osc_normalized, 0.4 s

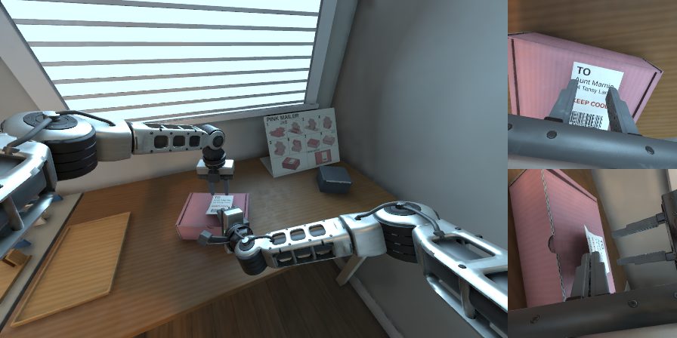R 469 131 109, 77 53 -36, 41 2 91, 0. L 555 153 125, 0 0 -100, 4 -100 0, 39. Base. Camera 127 5 546, 80 5 -59, 6 -100 0

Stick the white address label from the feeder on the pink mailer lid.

[-0.009, -0.002, -0.043, 0.000, 0.000, 0.000, 1.00, -0.009, -0.030, -0.200, 0.000, 0.000, 0.000, 0.29, 0.000, 0.000, 0.000]
